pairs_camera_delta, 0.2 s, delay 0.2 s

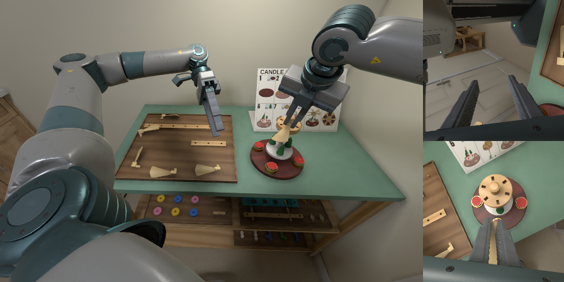R 239 -58 514, 9 44 89, 80 51 -33, 11. L 19 -34 528, 26 95 -19, -13 23 96, 55. Base. Head 40 43. Camera 567, 0 -73 -68

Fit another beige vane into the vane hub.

R: position x=+27 y=-16 z=+42 rotation rx=-8.1 ry=-11.1 rz=-17.2 grip=-11 | L: position x=-39 y=+62 z=+80 rotation rx=+28.0 ry=-4.5 rz=+8.3 | base forward=+0 left=+0 turn_left=+0.0
